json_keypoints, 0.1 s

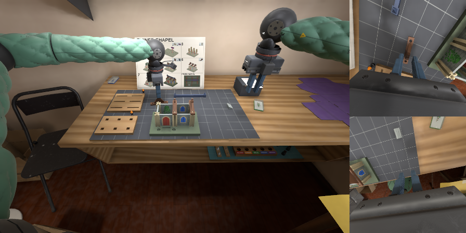R 691 -164 181, 0 0 -100, 22 -97 0, 19. L 747 241 72, 0 -1 -100, -92 -38 0, 24. Camera 145 19 463, 74 17 -65, 22 -98 0
{"right": {"points": [691.2, -164.4, 301.2, 686.9, -145.2, 181.3, 695.6, -182.7, 181.2]}, "left": {"points": [747.5, 241.5, 191.5, 727.1, 232.6, 71.6, 767.4, 249.1, 71.4]}}

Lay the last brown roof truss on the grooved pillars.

{"left": {"points": [745.6, 239.9, 175.6, 725.9, 232.2, 55.5, 766.2, 248.8, 55.7]}}
